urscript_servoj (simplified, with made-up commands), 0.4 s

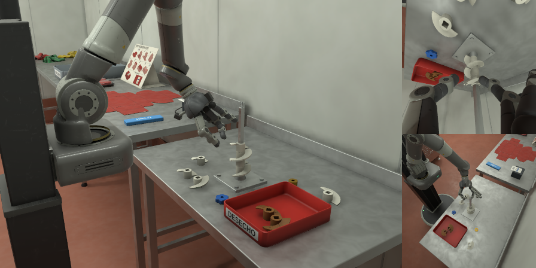R joints 8 30 41 129 -95 63 39, 524 74 169, 38 -43 -82, 80 59 6, 44, tips 0 -34 176, 30 125 157, 0 33 178, -30 122 160. Torso joints 741. Camera -142 -956 610, 47 82 -33, 86 -50 -1
servoj([0.1405, 0.5176, 0.7073, 2.2476, -1.6571, 1.0995, 0.6808])
rq_move(182)
set_thumb([0.000, -0.034, 0.176])
set_index([0.030, 0.125, 0.157])
set_middle([0.000, 0.033, 0.178])
set_ring([-0.030, 0.122, 0.160])
set_torso([0.741])

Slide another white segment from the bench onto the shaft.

servoj([0.0038, 0.6786, 0.6791, 2.3028, -1.7570, 1.2124, 0.9922])
rq_move(181)
set_thumb([0.000, -0.035, 0.176])
set_middle([0.000, 0.032, 0.178])
set_ring([-0.030, 0.125, 0.156])
